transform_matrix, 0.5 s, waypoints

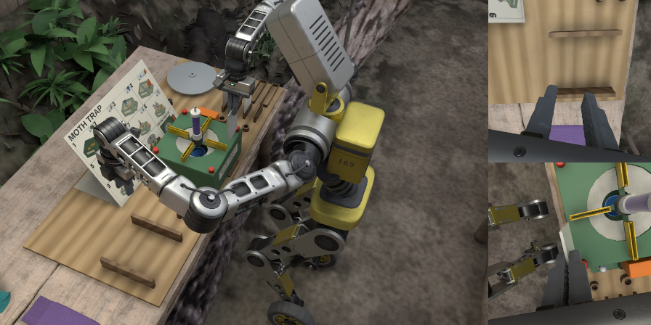R 318 23 283, -1 17 -99, 100 1 -1, 2. L 456 420 283, 0 0 -100, -97 25 0, 29. Base. Camera -113 1003 1289, 24 -60 -76, -92 -40 3
right matrix: -0.006 1.000 -0.007 0.318 0.986 0.007 0.167 0.023 0.167 -0.006 -0.986 0.283; gripper: 0.002
left matrix: -0.252 -0.968 0.002 0.456 -0.968 0.252 -0.001 0.420 0.001 -0.003 -1.000 0.283; gripper: 0.029
base: 0.000 0.000 0.000

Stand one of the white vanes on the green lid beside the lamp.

right matrix: -0.007 1.000 -0.003 0.392 0.985 0.008 0.174 0.120 0.174 -0.001 -0.985 0.285; gripper: 0.000
left matrix: -0.252 -0.968 0.002 0.456 -0.968 0.252 -0.003 0.420 0.002 -0.003 -1.000 0.283
